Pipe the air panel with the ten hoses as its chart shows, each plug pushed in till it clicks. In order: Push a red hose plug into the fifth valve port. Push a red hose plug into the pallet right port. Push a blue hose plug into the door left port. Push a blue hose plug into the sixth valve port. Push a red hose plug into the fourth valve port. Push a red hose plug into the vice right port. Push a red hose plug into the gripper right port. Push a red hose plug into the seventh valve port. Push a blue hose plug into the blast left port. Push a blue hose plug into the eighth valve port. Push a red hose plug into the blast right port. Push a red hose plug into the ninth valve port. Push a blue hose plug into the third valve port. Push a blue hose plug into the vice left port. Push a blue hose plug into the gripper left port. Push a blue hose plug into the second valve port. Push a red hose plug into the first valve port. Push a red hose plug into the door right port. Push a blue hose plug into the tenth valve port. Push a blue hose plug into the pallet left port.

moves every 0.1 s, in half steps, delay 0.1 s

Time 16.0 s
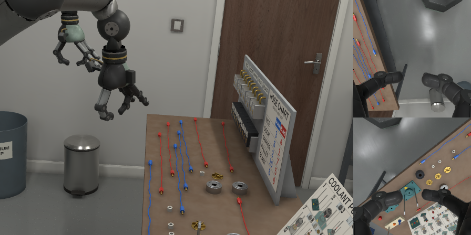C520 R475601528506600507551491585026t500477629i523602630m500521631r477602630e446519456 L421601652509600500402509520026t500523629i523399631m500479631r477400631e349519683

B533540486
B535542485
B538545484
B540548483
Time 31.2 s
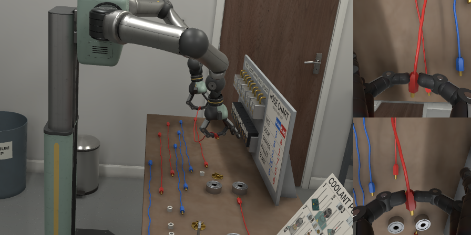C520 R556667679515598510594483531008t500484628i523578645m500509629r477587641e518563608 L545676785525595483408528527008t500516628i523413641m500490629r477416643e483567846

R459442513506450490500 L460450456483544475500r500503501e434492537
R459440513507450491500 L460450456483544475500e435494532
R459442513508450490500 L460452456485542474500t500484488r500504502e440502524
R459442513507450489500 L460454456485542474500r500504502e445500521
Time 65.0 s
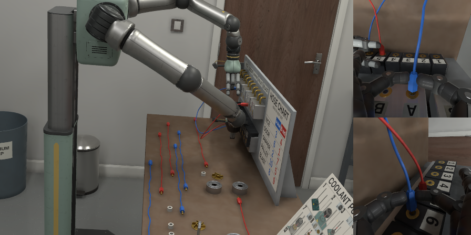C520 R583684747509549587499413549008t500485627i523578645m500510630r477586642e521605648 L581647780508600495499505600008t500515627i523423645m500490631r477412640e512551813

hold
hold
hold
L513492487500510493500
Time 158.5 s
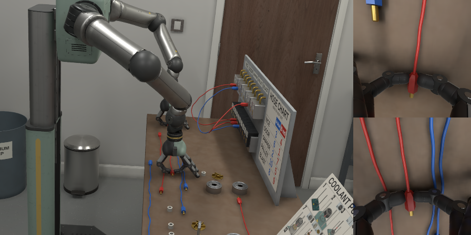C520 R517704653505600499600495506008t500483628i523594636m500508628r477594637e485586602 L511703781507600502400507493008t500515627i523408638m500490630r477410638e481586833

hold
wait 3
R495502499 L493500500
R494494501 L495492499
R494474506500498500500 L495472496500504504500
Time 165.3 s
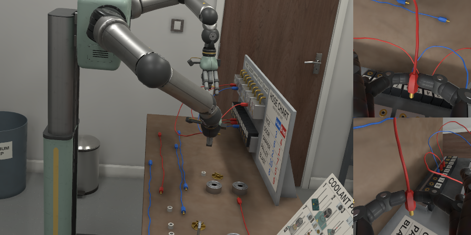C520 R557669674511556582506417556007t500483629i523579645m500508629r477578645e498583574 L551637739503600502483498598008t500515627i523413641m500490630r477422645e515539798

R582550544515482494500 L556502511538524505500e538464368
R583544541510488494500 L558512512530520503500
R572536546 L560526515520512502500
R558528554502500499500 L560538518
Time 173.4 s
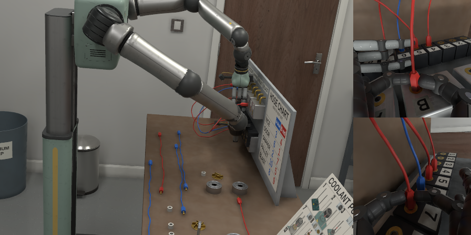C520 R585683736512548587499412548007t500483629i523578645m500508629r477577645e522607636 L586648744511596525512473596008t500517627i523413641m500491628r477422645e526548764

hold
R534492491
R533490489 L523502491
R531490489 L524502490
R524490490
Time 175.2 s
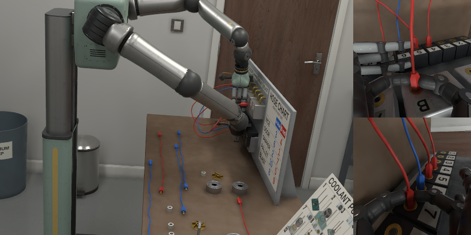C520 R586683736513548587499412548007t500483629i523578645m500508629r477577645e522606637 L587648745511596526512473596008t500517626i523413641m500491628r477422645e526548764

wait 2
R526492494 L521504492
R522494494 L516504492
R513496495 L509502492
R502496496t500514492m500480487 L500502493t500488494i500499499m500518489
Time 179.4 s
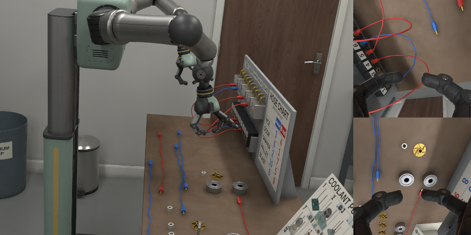C520 R544652645524597500589478539026t500477629i523600632m500521630r477603629e506553580 L530643769528595488415531543026t500523629i523398629m500480630r477398629e476552839

R455450483520468490500
R468468489513478495500 L498498501
R485482495506488499500
R496494500
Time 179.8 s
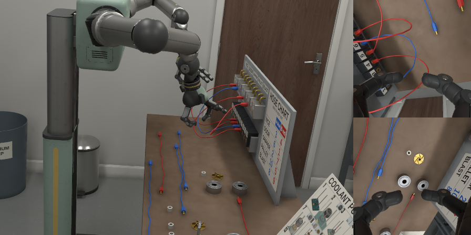C520 R537644642527595516580469552026t500477629i523600632m500521630r477603629e488555566 L530643769529595488415531543026t500523629i523398629m500480630r477398629e476553839

hold
hold
hold
hold
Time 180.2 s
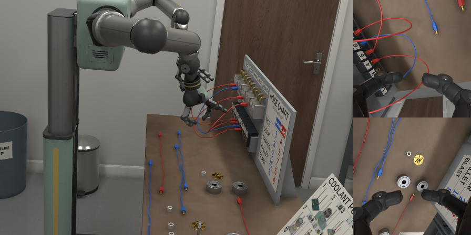C520 R537644642527595515580469552026t500477629i523600632m500521630r477603629e488555566 L531643769528595488415531543026t500523629i523398629m500480630r477398629e476553839

R496500498 L496498498
hold
hold
hold
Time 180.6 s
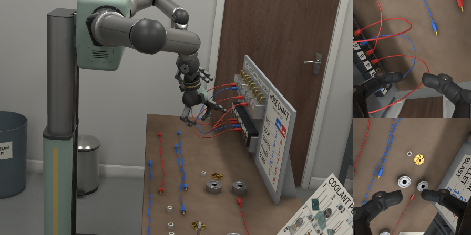C520 R537644642527595515580469552026t500477629i523600632m500521630r477603629e488555566 L531643768528595488415531543026t500523629i523398629m500480630r477398629e476553838

hold
hold
hold
B499499500
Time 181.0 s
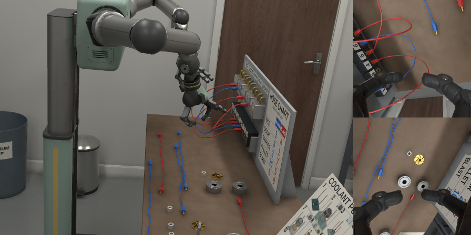C520 R537644642527595515580469552026t500477629i523600632m500521630r477603629e488555566 L530643768528595488415531543026t500523629i523398629m500480630r477398629e476553839

B495495500
B487488500
B478480500
B470474500
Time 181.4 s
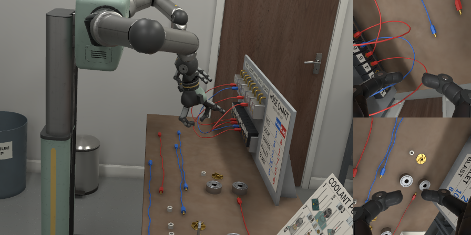C520 R533644638526595515580470552026t500477629i523600632m500521630r477603629e482555561 L526644765528595487415531543026t500523629i523398629m500480630r477398629e471553834

L489492490 B463468500
B457463500
B454460500
B452458500
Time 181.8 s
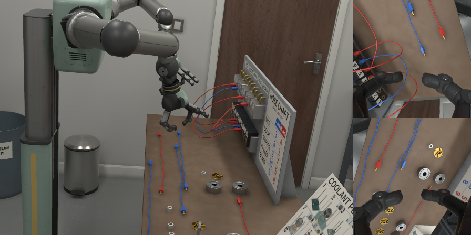C520 R514644620527595515580469552026t500477629i523600632m500521630r477603629e465555544 L508643747529595488415531543026t500523629i523398629m500480630r477398629e453553817

B452458500
B452458500
B454460500
B458463500
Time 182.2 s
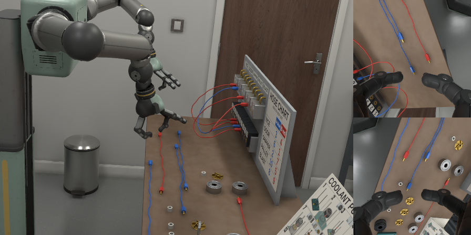C520 R494644601527595516580469552026t500477629i523600632m500521630r477603629e445555525 L488643727528595488415531543026t500523629i523398629m500480630r477398629e433553798

B462467500
B468472500
B476479500
B483485500
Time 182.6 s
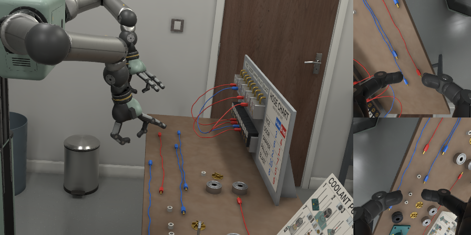C520 R480644587527595516580469552026t500477629i523600632m500521630r477603629e432555512 L474643713529595488415531543026t500523629i523398629m500480630r477398629e420553784

B492493500
hold
hold
R505502509499504503500 L502506496501498502500
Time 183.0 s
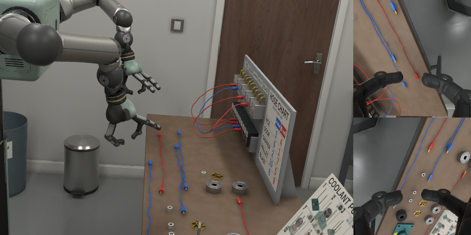C520 R479644586527595515580469552026t500477629i523600632m500521630r477603629e430555510 L472643712528595488415531543026t500523629i523398629m500480630r477398629e418553782

R508508514499510505500 L503514482501494502500
R525520530496522509500 L517534458501486506500
R546532550493536516500 L529556436503478512500
R562544565493546523500 L541572420502472515500
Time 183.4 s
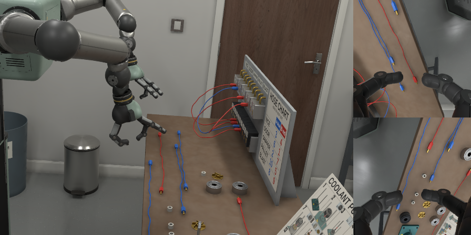C520 R484649593521597509590477538026t500477629i523600632m500521630r477603629e445553522 L476651704524597492410525535026t500523629i523398629m500480630r477398629e434553772

R568546571491548524500 L546580417503470517500e624526384
R557540564493542520500 L544578413503470517500e607536378
R540528551495534515500 L538576412502470515500e585548384
R517514529496520509500 L535574414501470513500e566558388
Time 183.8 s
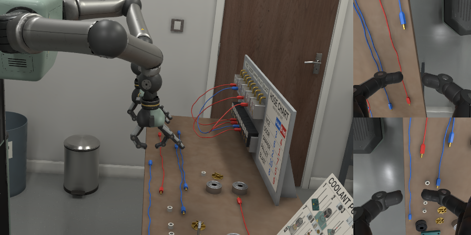C520 R498658607506600499600494508026t500477629i523600632m500521630r477603629e464556546 L487669686512599499402512513026t500523629i523398629m500480630r477398629e458561747

R503504512499508503500 L533574419503474512500e548574397
R499500503 L528572434502482508500e530582414
L523570449500488504500e515572435
L518554468e505558457
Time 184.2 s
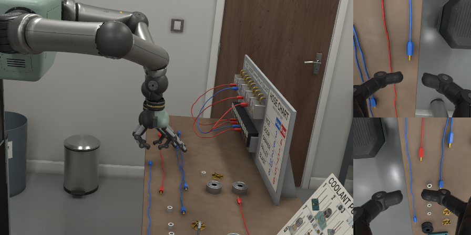C520 R498659608504600499600496504026t500477629i523600632m500521630r477603629e466556549 L494686670504600502400504497026t500523629i523398629m500480630r477398629e465576727

L510540482e499548475
L502524492e497532488
L499508498
L498500501
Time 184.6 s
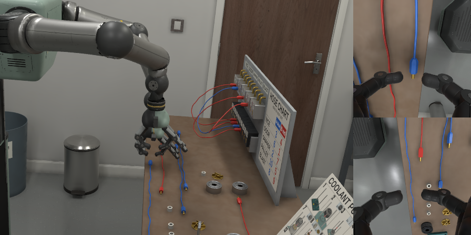C520 R498659608504600499600496504026t500477629i523600632m500521630r477603629e466556549 L495692668504600501400504497026t500523629i523398629m500480630r477398629e465583724

hold
hold
hold
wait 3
R497498502
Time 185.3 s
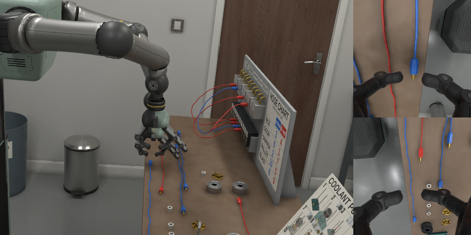C520 R498659608504600499600496504026t500477629i523600632m500521630r477603629e466556549 L495692668504600501400505497026t500523629i523398629m500480630r477398629e465583724

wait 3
L497502499
L497512499500498500500
L497522499
L496528498500498500500
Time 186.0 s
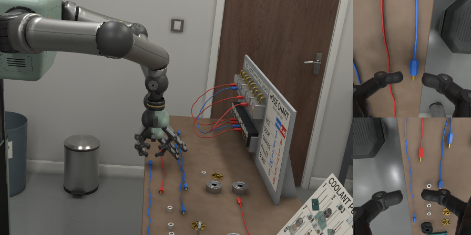C520 R498659608504600499600496504026t500477629i523600632m500521630r477603629e466556549 L495694667504600501400504496026t500523629i523398629m500480630r477398629e465585723

L498530497500498500500
L496528498500498500500
L496526500
L498522501
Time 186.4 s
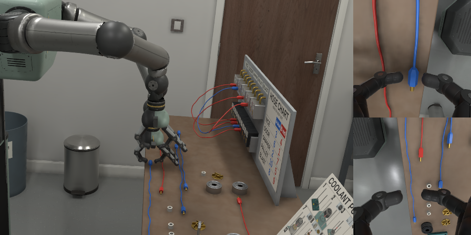C520 R498659608504600499600496504026t500477629i523600632m500521630r477603629e466556549 L495700667504600502400504495026t500523629i523398629m500480630r477398629e464590721

L498516501t500497500m500503500
L498508501t500496501m500505500
L498506501502500499500
L499504503m500504501
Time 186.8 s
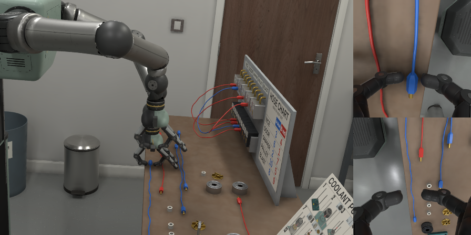C520 R498659608504600499600496504026t500477629i523600632m500521630r477603629e466556549 L495702667504600502400504495020t500520627i523398629m500483630r477398629e464591720

Lt500498502m500504501
Lt500498501m500505500
L499502503t500497501m500505500
Lt500497501m500505500
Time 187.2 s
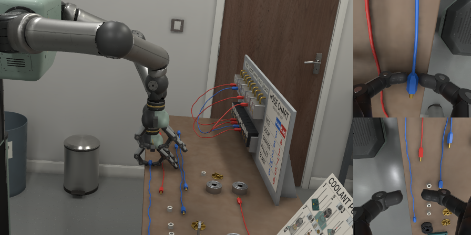C520 R498659608504600499600496504026t500477629i523600632m500521630r477603629e466556549 L495702667504600502400504495013t500518628i523398629m500487630r477398629e464590720

Lt500499500i500500501m500504498r500500501
Lt500493496i500504504m500514491r500502502
Lt500487492i500506505m500522483r500506505
Lt500485491i500508506m500524482r500506505
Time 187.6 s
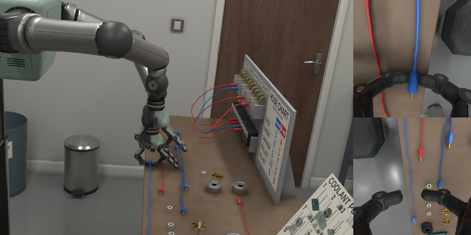C520 R498659608504600499600496504026t500477629i523600632m500521630r477603629e466556549 L495703667504600502400504495009t500516627i523399631m500490629r477398630e464591720

L498502501t500484492i500507505m500524483r500506505
L497502502i500506505r500506505
Li500506505r500506505
L497504502i500506505m500525482r500507505
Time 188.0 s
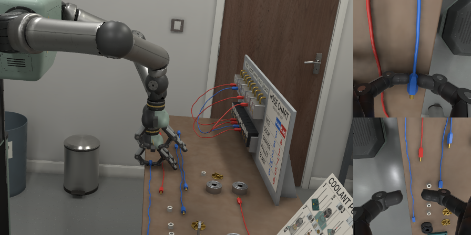C520 R498659608504600499600496504026t500477629i523600632m500521630r477603629e466556549 L495703667505600502400505495007t500515626i523403634m500490629r477404634e464591720

Li500507505
hold
Li500507505r500507505
hold
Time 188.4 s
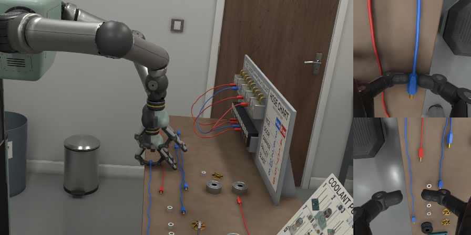C520 R498659608504600499600496504026t500477629i523600632m500521630r477603629e466556549 L496703667506600502400506495007t500515627i523405635m500490629r477406636e464591720

L494506501
hold
hold
hold
L494504501
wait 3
L493500504
L493492504
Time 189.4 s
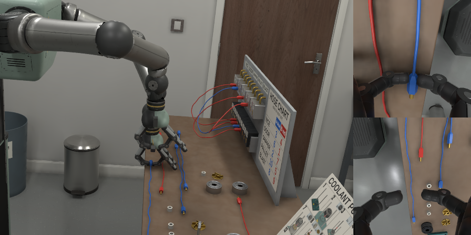C520 R498659608504600499600496504026t500477629i523600632m500521630r477603629e466556549 L496702667506600502400506495007t500515627i523406636m500490630r477406637e464590721

L494472510
L497452518
L498442536t500486492i500503502r500503502
R497500502 L496442556
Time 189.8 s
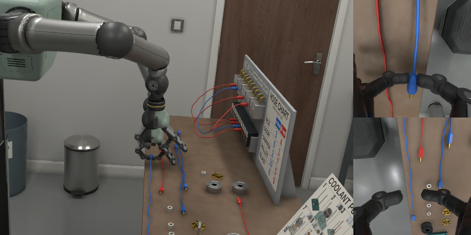C520 R498659608504600499600496504026t500477629i523600632m500521630r477603629e466556549 L495694671505600502400505495007t500514627i523411640m500490630r477412641e464585727

R496510509 L494444576e485458569
R497524518 L496446586e478456576
R496554533 L497448593e472460575
R496580549499502498500 L497448593e469460570
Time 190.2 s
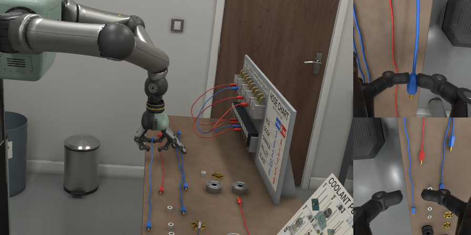C520 R498666612504600499600496504026t500477629i523600632m500521630r477603629e468560553 L495682689505600502400505495007t500514627i523412641m500490630r477413641e459576744

R494592557 L496448591
R495590554 L495448589
R493582544e508572549 L495448589
R494568534 L495448589
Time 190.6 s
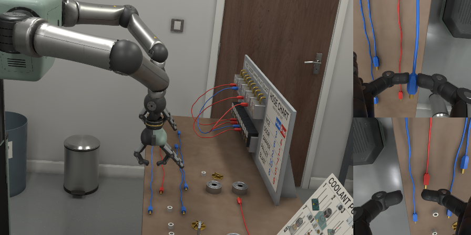C520 R497686624504600498600496504026t500477629i523600632m500521630r477603629e472575566 L494671709504600502400505495007t500514627i523412641m500490630r477413641e449568760

R496546521 L495448589
R497528514 L495446589e452468548
R497512507 L495448585
R498504501 L495450582
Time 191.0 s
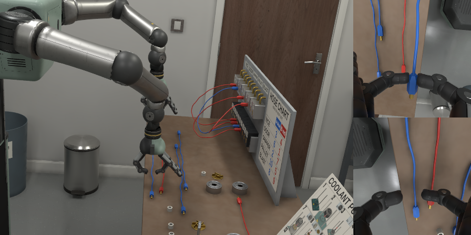C520 R497693628504600498600496504026t500477629i523600632m500521630r477603629e472581570 L493659729504600502400504495007t500514627i523412641m500490630r477413641e437562771

L497462565
L496474544e483480510
L498484520
L499492503
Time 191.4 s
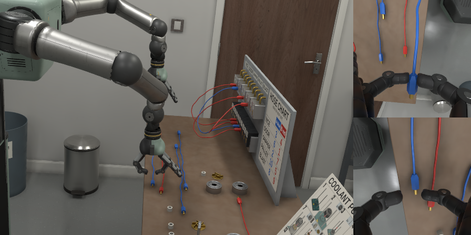C520 R497693628505600498600495504026t500477629i523600632m500521630r477603629e472581570 L493654740504600501400504495007t500514627i523412641m500490630r477413641e431558775

R498498497
hold
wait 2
R498498497
hold
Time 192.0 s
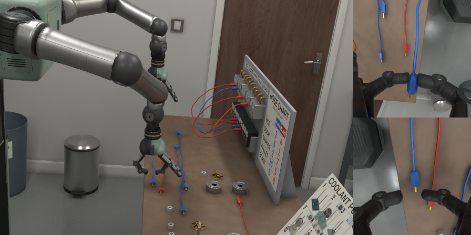C520 R497693628505600498600495504026t500477629i523600632m500521630r477603629e472581570 L493654740504600502400504495007t500514627i523412641m500490630r477413641e431558775

hold
hold
R499504498
R501512502500498500500 Lt500486493m500526480
R504522507
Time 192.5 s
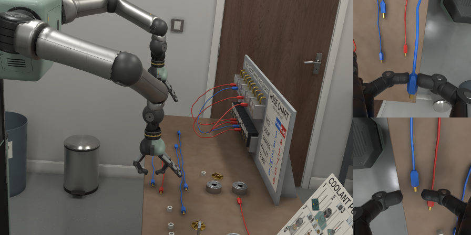C520 R497694628505600498600495504026t500477629i523600632m500521630r477603629e472582571 L493654740504600502400504495007t500514627i523412641m500490630r477413641e431558775

R507530512500498500500
R506534510500498500500
R504528507
R500526500502498499500
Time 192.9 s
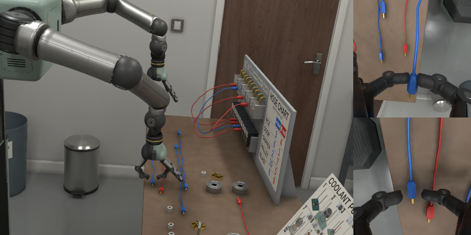C520 R499701630504600498600496505026t500477629i523600632m500521630r477603629e472587575 L493654740504600502400504495007t500515627i523412641m500490630r477413641e431558775

R499522498
R499516498t500503500i500503497m500497500
R499510498t500504501m500495500
R499506498
